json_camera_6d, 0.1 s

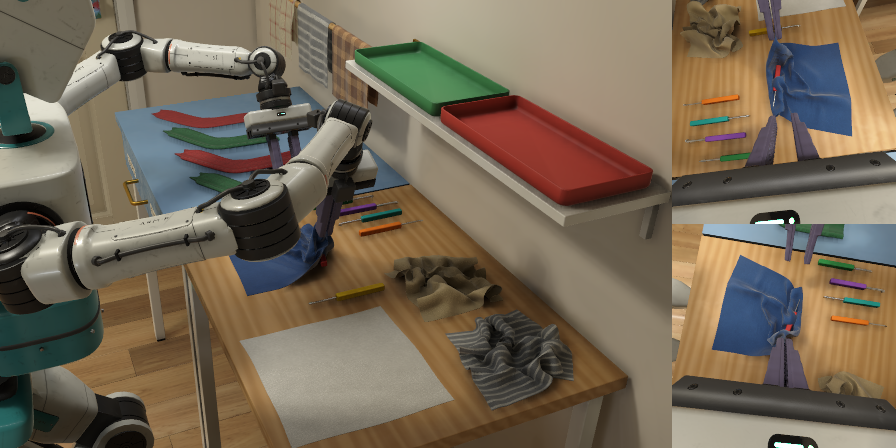R -21 6 1360, -15 62 77, 92 -19 33, 2. L -85 -66 1508, 20 98 1, -92 19 -34, 25. Base. Camera 1554, 0 -87 -50
{"right": {"position": [-0.021, 0.006, 1.360], "rotation": [-0.356, -0.757, 0.547, 0.923, -0.193, 0.334], "gripper": 0.002}, "left": {"position": [-0.085, -0.066, 1.508], "rotation": [0.332, -0.059, -0.941, -0.922, 0.192, -0.337], "gripper": 0.025}, "base": [0.000, 0.000, 0.000]}

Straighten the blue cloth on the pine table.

{"right": {"position": [-0.039, -0.004, 1.372], "rotation": [-0.349, -0.781, 0.517, 0.923, -0.191, 0.335], "gripper": 0.000}, "left": {"position": [-0.085, -0.066, 1.507], "rotation": [0.328, -0.067, -0.942, -0.923, 0.191, -0.334], "gripper": 0.025}, "base": [0.000, 0.000, 0.000]}
